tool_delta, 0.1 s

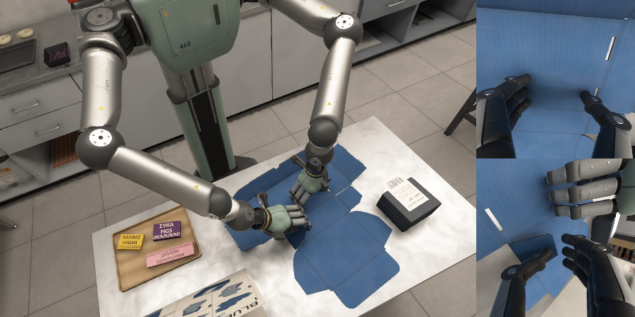R 92 807 344, 68 71 17, 66 -70 26, 14, tips 0 -14 144, 23 18 147, 0 18 147, -23 18 147. L 149 847 463, -1 100 -1, 85 1 53, 82, tips 0 49 145, 23 -46 146, 0 -51 146, -23 -48 146. Base. Camera 867, -9 80 60, 99 11 0

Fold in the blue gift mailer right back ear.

R504498527500500500505t500495501i500500499m500499500r500499500 L500501513499499499496t500498501i500489501m500503501r500503501 B500500500
